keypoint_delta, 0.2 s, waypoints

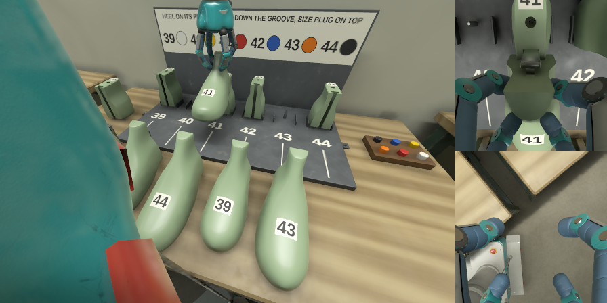R 443 86 -142, 25 95 19, -14 23 -96, 65, tips 0 -40 123, 39 0 123, 0 39 123, -39 0 123. L -26 128 476, 0 100 7, 88 -4 47, 33, tips 0 25 122, 28 0 122, 0 -21 122, -21 0 121. Base. Head 51 43. Camera 311, 0 68 73, 100 0 0

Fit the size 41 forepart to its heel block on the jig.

R500500500500499504499501495t500500500i500500500m500500500r500500500 L499520501488501492514499505t500472483i460502472m503532478r531502479 B500500500
